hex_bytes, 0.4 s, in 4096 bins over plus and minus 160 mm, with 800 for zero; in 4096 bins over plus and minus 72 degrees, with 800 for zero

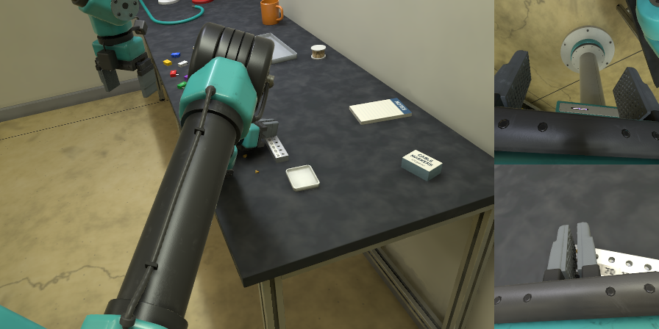R 3 565 929, 80 30 52, 55 -1 -83, 7. L -292 375 840, 0 100 0, 89 0 -45, 94. Camera 605, -6 59 81, 99 10 0

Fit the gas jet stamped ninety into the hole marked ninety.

7EA7FE8067F9801802F10800800800800800800000
